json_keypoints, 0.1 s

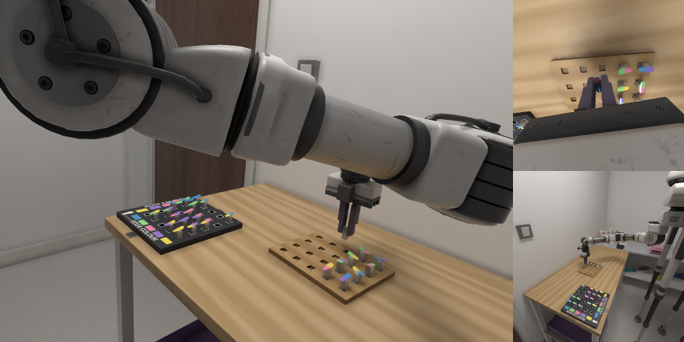R 788 98 69, 1 -1 -100, 12 -99 1, 12. Base. Camera 163 -272 382, 64 72 -27, 76 -64 9
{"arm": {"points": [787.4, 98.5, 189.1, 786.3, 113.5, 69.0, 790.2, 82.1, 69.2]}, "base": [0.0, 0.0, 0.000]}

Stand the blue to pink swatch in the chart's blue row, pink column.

{"arm": {"points": [769.2, 139.7, 202.3, 762.7, 151.4, 82.2, 777.2, 126.6, 82.5]}, "base": [-0.1, -0.2, 0.000]}
